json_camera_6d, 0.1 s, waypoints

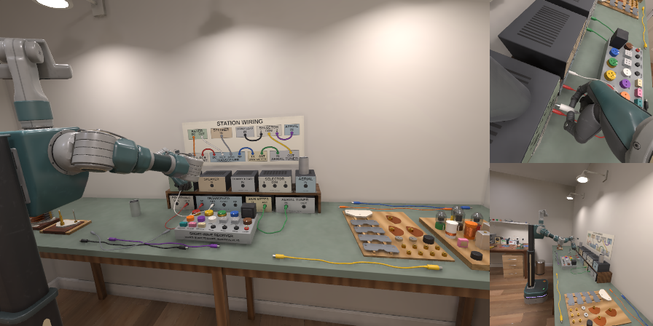R -340 147 1273, -16 80 58, 93 31 -18, 0, tips 18 35 106, 20 56 108, 7 45 62, -11 43 55, -22 42 51. Base. Camera 529, -6 -98 -21
{"arm": {"position": [-0.340, 0.147, 1.273], "rotation": [0.328, -0.509, 0.796, 0.932, 0.314, -0.183], "gripper": 0.000, "thumb": [0.018, 0.035, 0.106], "index": [0.020, 0.056, 0.108], "middle": [0.007, 0.045, 0.062], "ring": [-0.011, 0.043, 0.055], "little": [-0.022, 0.042, 0.051]}, "base": [0.000, 0.000, 0.000]}

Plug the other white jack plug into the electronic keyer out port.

{"arm": {"position": [-0.338, 0.146, 1.278], "rotation": [0.328, -0.511, 0.794, 0.932, 0.313, -0.183], "gripper": 0.000, "thumb": [0.020, 0.046, 0.101], "index": [0.021, 0.044, 0.101], "middle": [0.007, 0.045, 0.062], "ring": [-0.011, 0.044, 0.055], "little": [-0.022, 0.042, 0.051]}, "base": [0.000, 0.000, 0.001]}
